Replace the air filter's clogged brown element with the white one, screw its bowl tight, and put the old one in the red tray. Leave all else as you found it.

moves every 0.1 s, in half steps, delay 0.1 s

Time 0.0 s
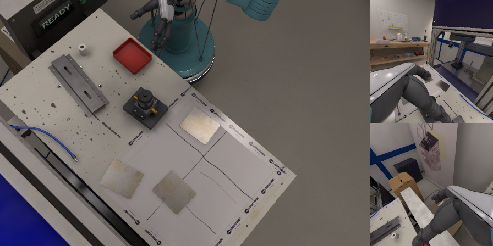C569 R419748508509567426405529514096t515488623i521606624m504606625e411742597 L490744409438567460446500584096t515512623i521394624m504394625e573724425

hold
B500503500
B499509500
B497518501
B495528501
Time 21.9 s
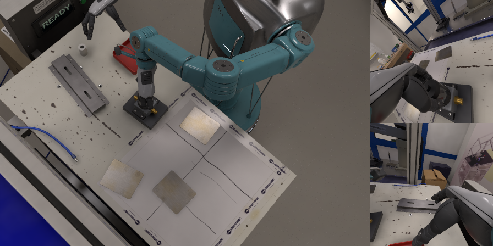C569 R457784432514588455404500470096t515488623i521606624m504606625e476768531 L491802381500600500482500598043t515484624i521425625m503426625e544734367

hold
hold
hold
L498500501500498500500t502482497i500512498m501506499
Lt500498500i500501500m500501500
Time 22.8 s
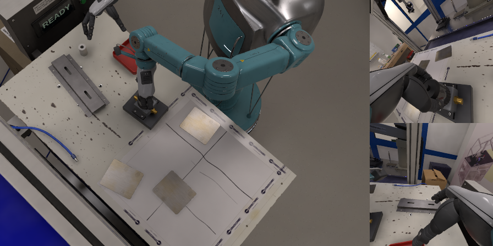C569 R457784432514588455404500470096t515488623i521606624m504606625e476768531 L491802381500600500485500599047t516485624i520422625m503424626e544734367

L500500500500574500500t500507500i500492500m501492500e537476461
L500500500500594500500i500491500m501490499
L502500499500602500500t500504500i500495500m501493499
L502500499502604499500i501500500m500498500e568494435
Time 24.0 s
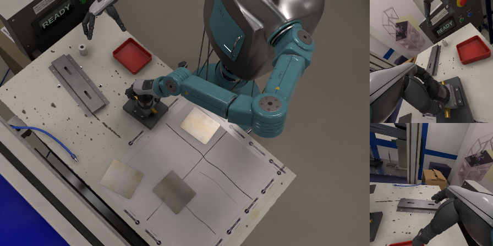C569 R457784433514588455404500470096t515488623i521606624m504606625e476768531 L491802382500600499597500475060t515491625i521416626m504415625e574732341

L499500498500572500500
L501500497500574500500
L501500497500584500500
L500502500500594500500
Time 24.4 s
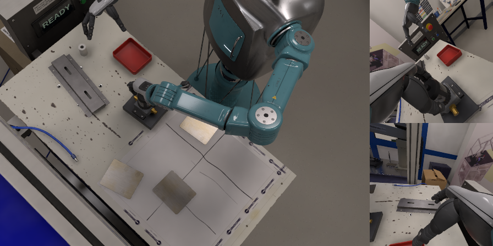C569 R457784432514588455404500470096t515488623i521606624m504606625e476768531 L491802381500600500571500429060t515491625i521416626m504415625e574742338

L498502501500600500500
L500500500500604500500e419522553
L500500500498606501500
L501500502498604501500
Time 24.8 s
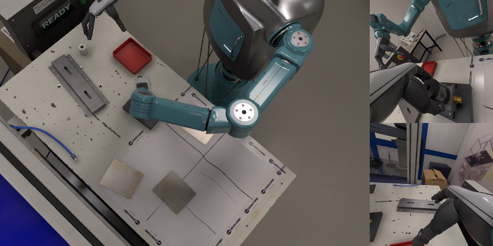C569 R457784432514588455404500470096t515488623i521606624m504606625e476768531 L491802381500600501504501400060t515491625i521416626m504415625e561751345

L501502502497590499500
L500500500497568499500
L500500500497540499500e469490543
L499500498496516499500
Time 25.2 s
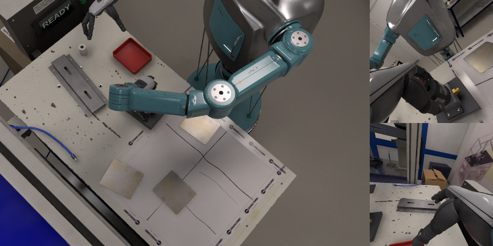C569 R457784432514588455404500470096t515488623i521606624m504606625e476768531 L491802381500600502448502414060t515491625i521416626m504415625e545753360

hold
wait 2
L500500500500500500500
Lt500496500i500504500m500504500
Lm500505500
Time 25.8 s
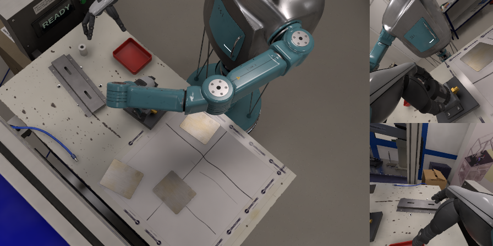C569 R457784432514588455404500470096t515488623i521606624m504606625e476768531 L491802381500600500445500416060t515491625i521416626m504415625e544752363

Lt500496500i500505500m500505500
Lt500496500i500505500m500505500
Lt500496500i500505500m500505500
Lt500496500i500505500m500505500
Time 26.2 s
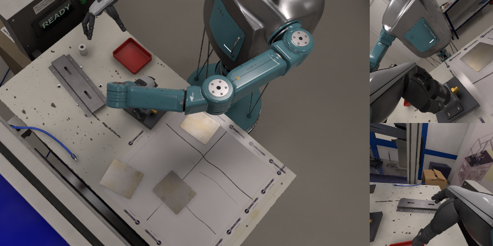C569 R457784432514588455404500470096t515488623i521606624m504606625e476768531 L491802381500600500445500416051t515486625i521421626m504421625e544752363

L500500500500490500500t500501500i500501500m500501500
L500500500500470500500t501491499i500507499m500503499
L499500498500446500500t502478496i499514497m500506498
L499500498500420500500t503468491i499521495m500510497
